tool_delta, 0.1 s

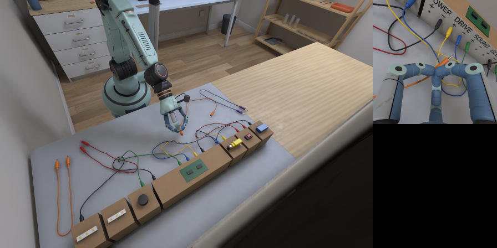R 10 575 426, 43 65 -63, -80 -4 -59, 1, tips 0 -8 133, 8 4 129, -6 7 134. Base. Camera 636, 5 78 63, 100 -6 0

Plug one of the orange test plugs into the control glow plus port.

R503515505502498496499t500506496i498499500m507492494 B500500500
